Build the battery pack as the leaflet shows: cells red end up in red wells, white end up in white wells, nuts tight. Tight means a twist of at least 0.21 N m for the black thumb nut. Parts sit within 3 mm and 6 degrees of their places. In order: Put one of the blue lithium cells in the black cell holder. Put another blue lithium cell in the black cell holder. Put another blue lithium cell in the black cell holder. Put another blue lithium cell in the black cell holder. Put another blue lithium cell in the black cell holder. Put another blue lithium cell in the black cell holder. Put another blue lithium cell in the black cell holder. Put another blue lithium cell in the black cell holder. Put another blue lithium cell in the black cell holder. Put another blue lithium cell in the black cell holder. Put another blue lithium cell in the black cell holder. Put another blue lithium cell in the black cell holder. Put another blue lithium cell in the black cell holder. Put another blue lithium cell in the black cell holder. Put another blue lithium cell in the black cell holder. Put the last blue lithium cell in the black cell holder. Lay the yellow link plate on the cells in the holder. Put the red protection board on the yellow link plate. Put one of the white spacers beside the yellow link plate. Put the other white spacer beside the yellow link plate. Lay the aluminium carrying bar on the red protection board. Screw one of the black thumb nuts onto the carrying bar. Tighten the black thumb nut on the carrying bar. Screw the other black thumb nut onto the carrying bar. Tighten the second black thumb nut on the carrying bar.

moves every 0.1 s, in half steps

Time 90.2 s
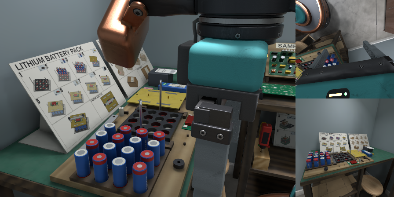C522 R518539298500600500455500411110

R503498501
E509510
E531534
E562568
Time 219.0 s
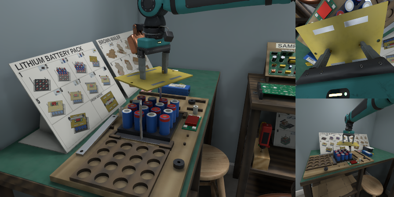C522 R506559444500600500428500430094

R494494441499454501500
R493496440500454500500
R492498441500452500500
R493500443500454500500
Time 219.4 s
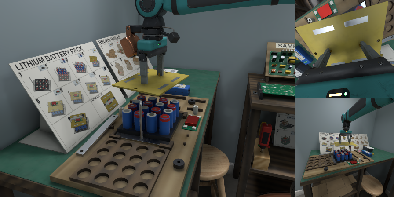C522 R504559434500600500450500413094

R495506454500462500500
R497512465500472500500
R500510480500484500500
R502504488498492501500
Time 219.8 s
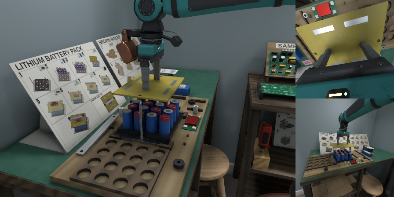C522 R504561429500600500465500406094

hold
hold
R503496501500500500500
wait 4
R503496501
hold
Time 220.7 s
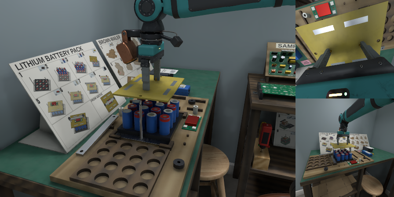C522 R504561429500600500465500406094

hold
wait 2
R502500499
R502504499499500498500
R502508499
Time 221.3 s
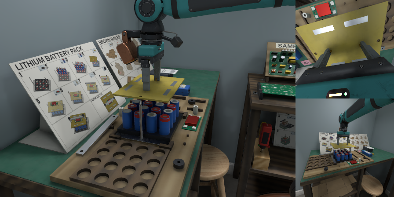C522 R504562429500600500465500406094

R502510499
R502512499
R502510499
R502506499
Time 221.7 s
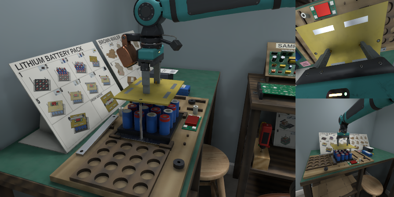C522 R504564429501600500465500406094

R502502499
hold
hold
hold
R502514499
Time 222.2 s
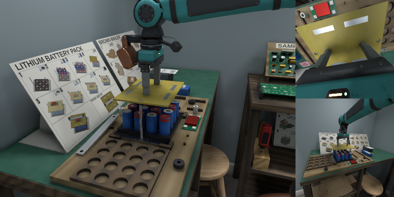C522 R504565429501600500465500406094

R502532499
R502550499
R502554499
R502550499
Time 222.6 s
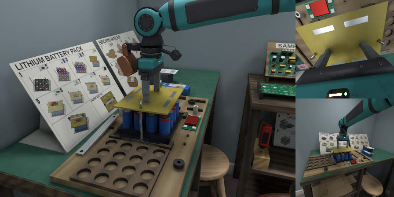C522 R504572429501600500465500406094

R502540499
R502522499
R502508499
hold
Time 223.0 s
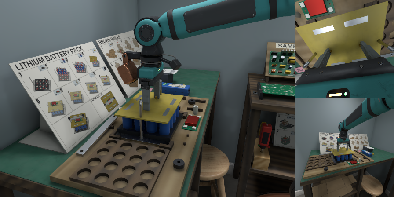C522 R504578429501600500465500406094

hold
R502498499500500500510
hold
hold
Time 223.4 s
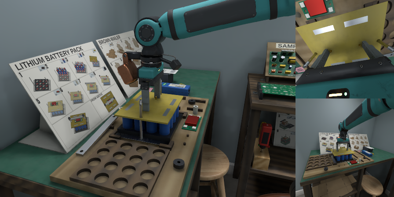C522 R504578429501600500465500406104

hold
R502496499
R502478499
R504458500
R522454502501500504500
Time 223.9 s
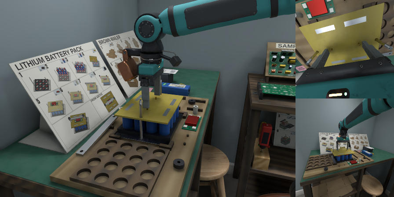C522 R504574429501600500465500406104

R549468505503502508500
R582492508505502513500
R607512512506502517487
R621526515508502521500
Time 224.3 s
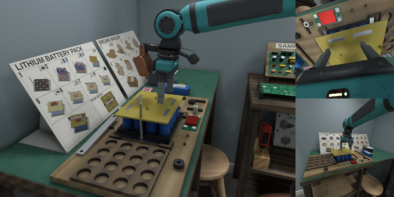C522 R515573430495600502465500406094

R623534513508502521480
R612548513507504519500
R599560511508502516494
R569566507506502510500
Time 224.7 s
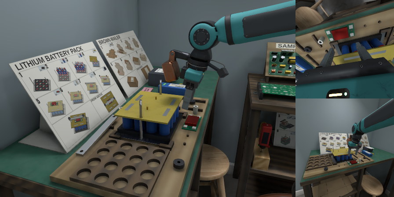C522 R536582433482598507463500407068

R542562503
R518542502
hold
hold
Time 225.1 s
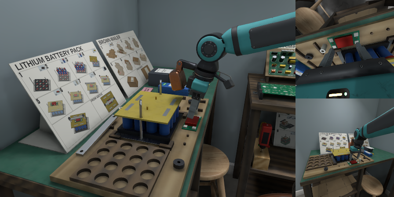C522 R539589433481598508463500407068

hold
hold
R501516497
R501532497
R501542497
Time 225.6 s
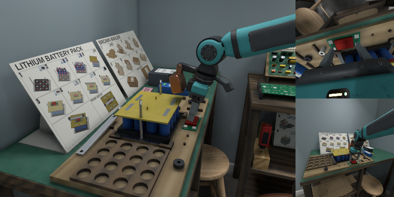C522 R539592433481598508463500407068

R500538500501500502500
R502524499
R502512499
hold
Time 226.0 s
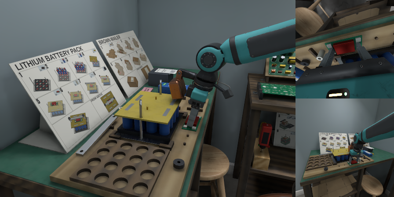C522 R539597433481598508463500407068

R502498499500500500483
hold
hold
hold
R502494499
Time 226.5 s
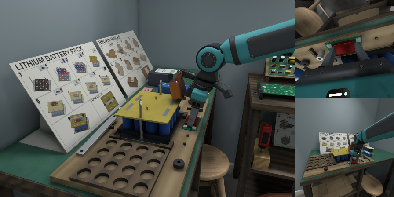C522 R539597433481598508463500407059

R502476499500500500491
R502456499
R502436499
R500426500
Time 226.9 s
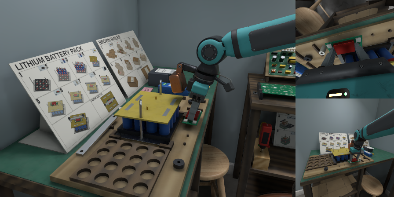C522 R539590433481598508463500407059

R497408499
R490396497
R457410494500498500500
R418440490
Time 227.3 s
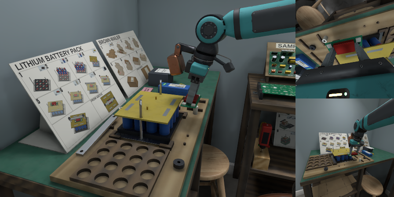C522 R537575433480598508463500407059

R387468487
R376480486499498498500
R376482486500496500500
R383486486
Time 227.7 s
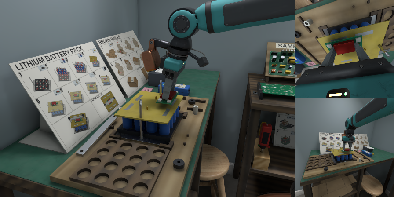C522 R514571430482598508465501406059

R405496487
R434508490498498501500
R466510495
hold
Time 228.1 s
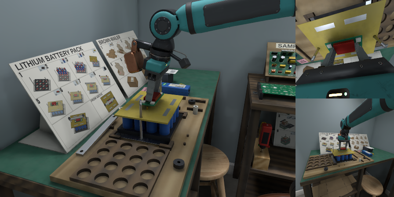C522 R504572429482598507466500406059

R497500499
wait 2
R502500499
R504504499
R504508499
